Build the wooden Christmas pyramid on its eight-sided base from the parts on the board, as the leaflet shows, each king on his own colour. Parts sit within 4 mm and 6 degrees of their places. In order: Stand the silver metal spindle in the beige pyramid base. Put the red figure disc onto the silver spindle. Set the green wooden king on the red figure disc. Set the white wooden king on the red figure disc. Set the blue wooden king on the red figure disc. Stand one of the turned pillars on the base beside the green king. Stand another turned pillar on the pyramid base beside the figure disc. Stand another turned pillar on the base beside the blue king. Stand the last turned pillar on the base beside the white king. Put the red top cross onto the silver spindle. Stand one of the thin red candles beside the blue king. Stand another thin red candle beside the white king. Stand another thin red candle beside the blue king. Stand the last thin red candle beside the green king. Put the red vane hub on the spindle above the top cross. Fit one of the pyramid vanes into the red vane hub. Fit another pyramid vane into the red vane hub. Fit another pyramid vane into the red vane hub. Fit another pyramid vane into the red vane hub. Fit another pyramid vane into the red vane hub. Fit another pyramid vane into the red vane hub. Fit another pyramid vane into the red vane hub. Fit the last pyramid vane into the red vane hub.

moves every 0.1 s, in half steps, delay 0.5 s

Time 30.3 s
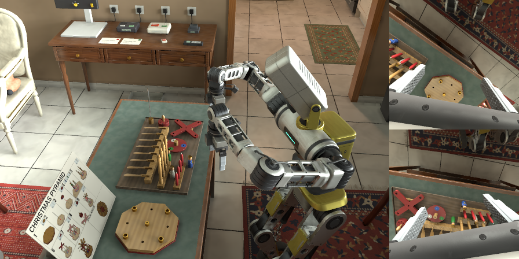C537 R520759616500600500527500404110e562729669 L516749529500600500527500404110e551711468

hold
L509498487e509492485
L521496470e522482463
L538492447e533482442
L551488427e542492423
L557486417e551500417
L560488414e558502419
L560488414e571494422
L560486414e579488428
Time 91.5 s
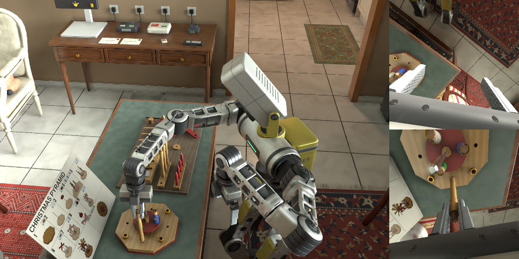C537 R441783487499598482600500493017e478726560 L520741459500600500530500405110e566713410

R500502500
hold
R500502500500500500516
hold
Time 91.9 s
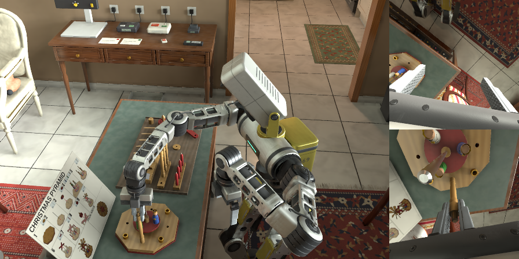C537 R442786487499598482600500493017e477728560 L520741459500600500530500405110e566713410

hold
hold
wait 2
R501478504
R500452508
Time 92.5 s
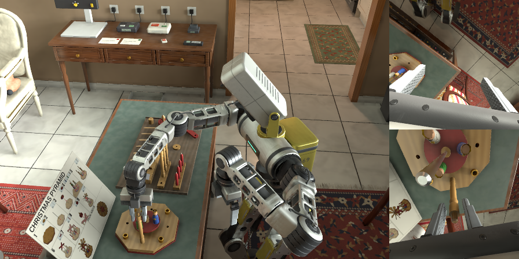C537 R442786487499598482600500493033e477728560 L520741459500600500530500405110e566713410

R501428510
R501416512e502454510
R503408526498496500500e499448527
R508412546498492500500e495452553
R510442580496490499500e488468596
R513478608494488500500
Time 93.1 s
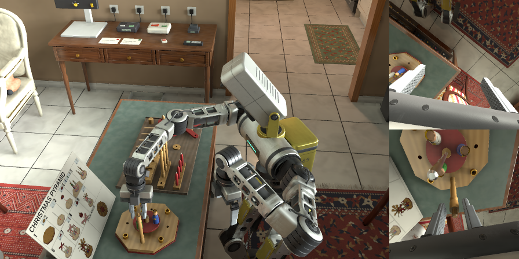C537 R442781488499598482600500493033e477726561 L520741459500600500530500405110e566713410

R517504622493488498500
R517512622495488497500
R516516620496488499500e515518624
R516518620496488499500e527520619
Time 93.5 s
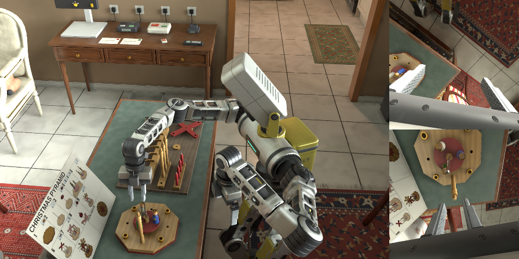C537 R442762494499598481600501495033e477715568 L520741459500600500530500405110e566713410

R517518622495488497500e538522616
R517520622495488497500e547524610
R517518622495488497500e556526603
R517518622495486497500e561528594
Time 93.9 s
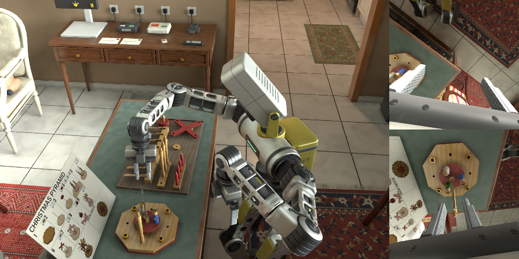C537 R445760516500597477600500503033e475716597 L520741459500600500530500405110e566713410

R516518620496486499500e568530586
R518520617496488499500e568526573
R518534603495490497500e565522560
R517550580497492497500
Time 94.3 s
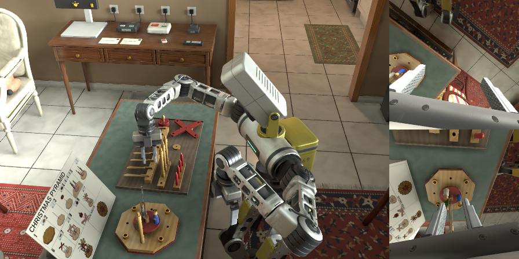C537 R450764546503596472599500513033e483720623 L520741459500600500530500405110e566713410

R512556540498494499500
R507550504
R502530493
hold
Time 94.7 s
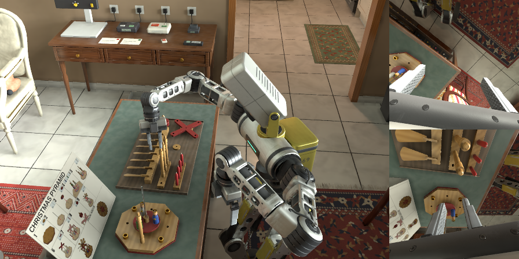C537 R453768572507595469597501523033e498726642 L520741459500600500530500405110e566713410

hold
hold
R501512496
R504524491
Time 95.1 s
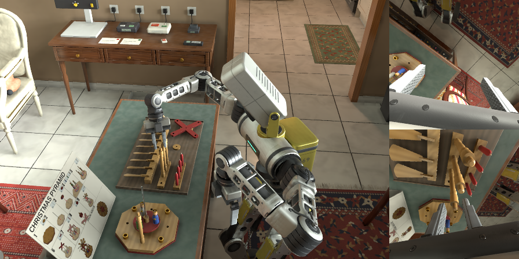C537 R456777583509594466596500527033e506730648 L520741459500600500530500405110e566713410

R503528489
R502524491
R503514495
hold
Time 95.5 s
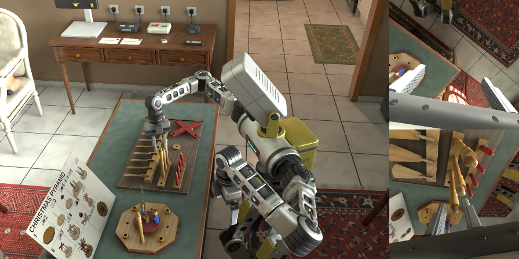C537 R456780582509594467596500527033e505730648 L520741459500600500530500405110e566713410

hold
R500500500500500500468
hold
hold
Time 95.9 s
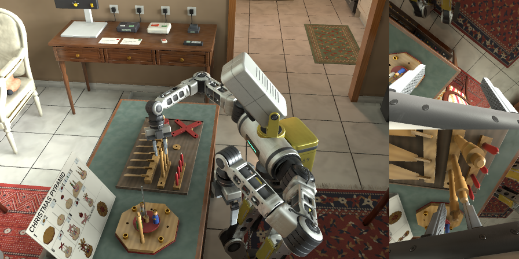C537 R457786580509594467596500527033e505731647 L520741459500600500530500405110e566713410

hold
hold
hold
R500478500
R497456495500502500500
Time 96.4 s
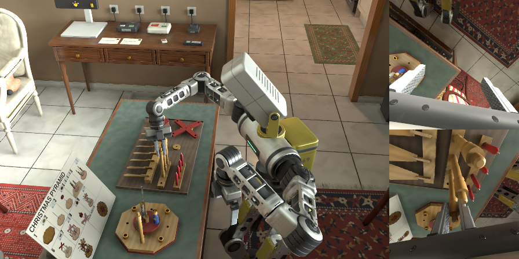C537 R457786580509594467596500527017e505731648 L520741459500600500530500405110e566713410

R483452467500508500500
R467462434500514500500
R456474410502518500500
R451486397500522500500e430480427
R447490392498524500500e434482422
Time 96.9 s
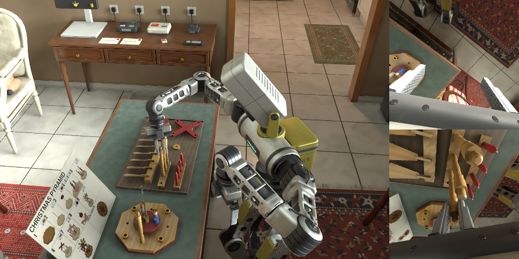C537 R457783580509594467596500527017e505731648 L520741459500600500530500405110e566713410

R445490390499524502500e438484413
R445492390500524502500e445486407
R447492392500524500500e451486399
R447492392498524500500
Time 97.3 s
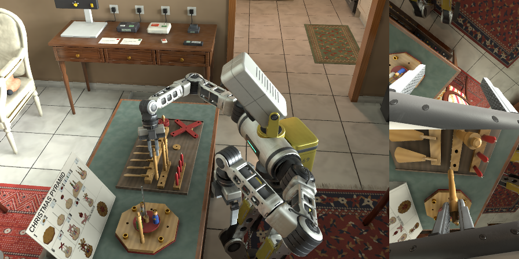C537 R450775564506594467599499516017e495728639 L520741459500600500530500405110e566713410

R445492392499524502500
R446496396500524502500
R453504405500522502500
R467522436499514502500
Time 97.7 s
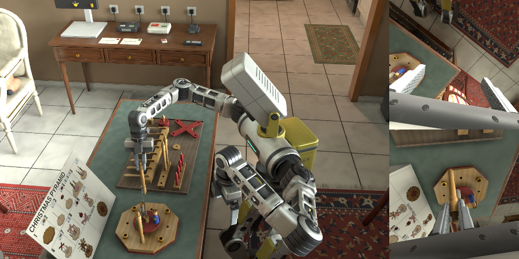C537 R439773543500594466600500500017e481724620 L520741459500600500530500405110e566713410

R482534472499508502500
R492526494
hold
R500502500
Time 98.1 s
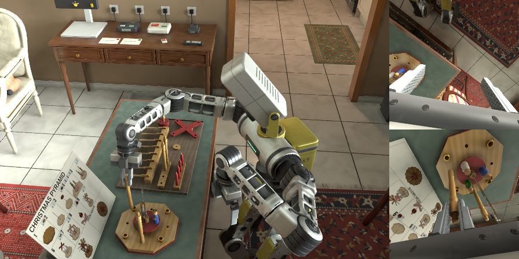C537 R426772517494594467598499480017e474723596 L520741459500600500530500405110e566713410

hold
hold
hold
R500514502
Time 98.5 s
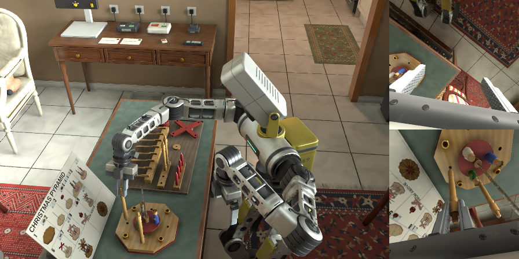C537 R423777510491594467597500475017e473726585 L520741459500600500530500405110e566713410

R500526502e498506500
R500524502
R500516500
R500514500
R500514500
R500518500
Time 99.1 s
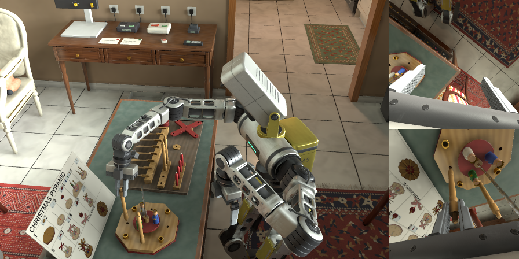C537 R423778510491594467597500475017e473727585 L520741459500600500530500405110e566713410

R500518500
R500512500
hold
hold
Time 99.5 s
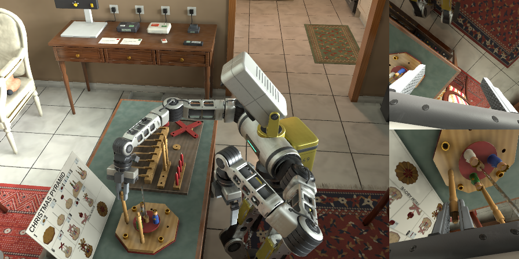C537 R423783510491594467597500475017e473728585 L520741459500600500530500405110e566713410

R500502500500500500516
hold
hold
hold
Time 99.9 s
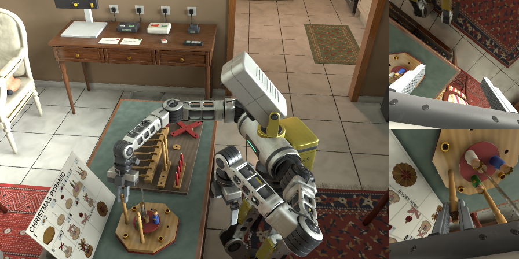C537 R423786511491594467597500475017e472730585 L520741459500600500530500405110e566713410

hold
hold
R502480508
R504460515
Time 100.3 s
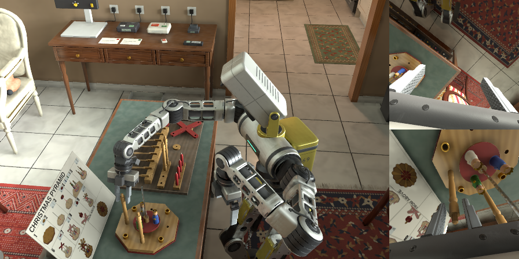C537 R423786511491594467597500475033e472730586 L520741459500600500530500405110e566713410

R509446529500502500500
R516446545500504498500e508464554
R529462571500506498500
R541482595500510500500
R545492604500512500500
R548494605502512500500
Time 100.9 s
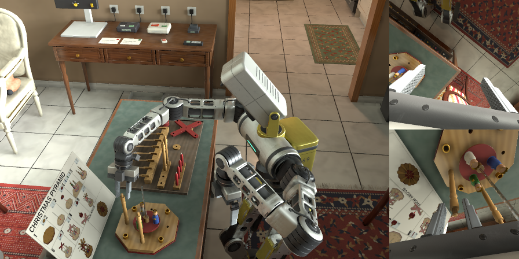C537 R424780513491594467597501475033e473728588 L520741459500600500530500405110e566713410

R548496605501512498500
R548496605500514498500
R547494603500514498500e565504593
R548494605501512498500
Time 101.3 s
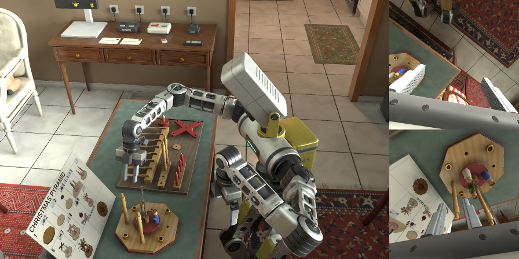C537 R431773530489594467595501469033e476722605 L520741459500600500530500405110e566713410

R548494605502512500500
R546494606502512500500
R546494606501512498500
R545498602501512498500
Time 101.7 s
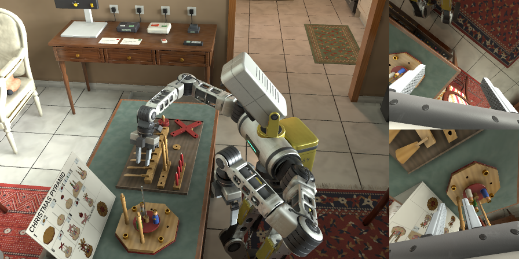C537 R440772550486594468592500461033e486723629 L520741459500600500530500405110e566713410

R539518589500512500500
R529538571500510500500
R511546536501506498500
R500542506
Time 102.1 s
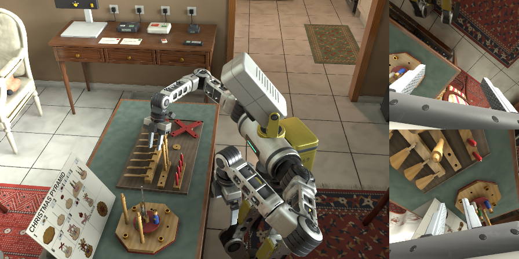C537 R451771573483594470588500452033e504726647 L520741459500600500530500405110e566713410

R497524497
R498508499
hold
R500500500
